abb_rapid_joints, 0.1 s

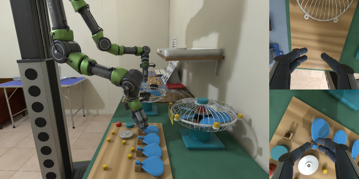R joints 28 -2 77 27 -92 32, 429 -343 48, 28 -10 -96, 35 -92 20, 18, tips 0 -18 146, 12 16 146, -12 17 146. L joints 13 20 65 37 -101 69, 557 266 143, 0 0 -100, -18 -98 0, 36, tips 0 27 146, 12 -26 146, -12 -26 147. Torso joints 831. Base. Camera 335 -1019 407, 10 96 -25, 99 -11 -3
T_ROB_R: MoveAbsJ [28.0,-1.6,77.3,26.6,-91.7,32.4], vmax, fine, tool0;
T_ROB_R: g_MoveTo 17.8;
T_ROB_R: Set_thumb [0.0,-17.9,145.7];
T_ROB_R: Set_index [11.5,16.5,146.3];
T_ROB_R: Set_middle [-11.5,17.4,146.5];
T_ROB_L: MoveAbsJ [13.3,20.0,65.1,37.1,-101.1,68.7], vmax, fine, tool0;
T_ROB_L: g_MoveTo 35.6;
T_ROB_L: Set_thumb [0.0,26.9,145.8];
T_ROB_L: Set_index [11.5,-26.1,146.3];
T_ROB_L: Set_middle [-11.5,-25.5,146.7];
Set_torso [831.2];
Set_base [0.0,0.0,0.0];

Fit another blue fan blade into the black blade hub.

T_ROB_R: MoveAbsJ [27.9,-1.5,77.1,26.6,-91.5,32.4], vmax, fine, tool0;
T_ROB_R: g_MoveTo 12.0;
T_ROB_R: Set_thumb [0.0,-12.9,145.7];
T_ROB_R: Set_index [11.5,12.5,146.3];
T_ROB_R: Set_middle [-11.5,13.4,146.5];
T_ROB_L: g_MoveTo 35.4;
T_ROB_L: Set_thumb [0.0,27.4,145.7];
T_ROB_L: Set_index [11.5,-25.4,146.4];
T_ROB_L: Set_middle [-11.5,-25.0,146.5];
